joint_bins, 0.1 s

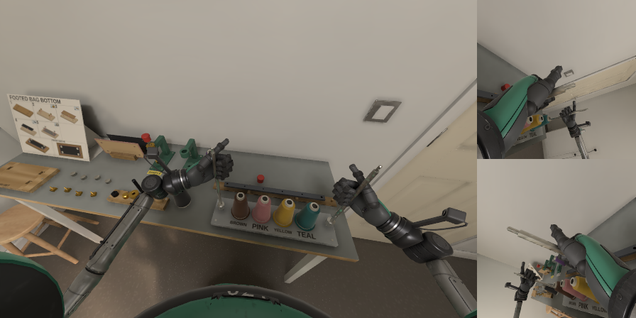R joints -31 31 18 112 135 -52 1, 355 -234 232, 9 98 18, 99 -7 -8, 0, tips 65 96 79, 22 47 69, 5 47 65, -12 45 61, -29 43 54. L joints -6 26 -10 116 108 -47 26, 379 33 273, -24 -95 18, -96 26 13, 0, tips 64 -96 79, 22 -46 67, 5 -47 65, -12 -45 60, -29 -43 55. Torso joints 384. Base. Head 4 44. Camera 89 6 595, 71 5 -71, 7 -100 0

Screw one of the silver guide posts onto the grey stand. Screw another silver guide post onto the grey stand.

128 128 129 129 128 129 129 0 128 128 128 128 128 128 128 128 128 128 128 128 128 128 128 128 128 128 128 128 128 128 0 128 128 128 128 128 128 128 128 128 128 128 128 128 128 128 128 128 128 128 128 128
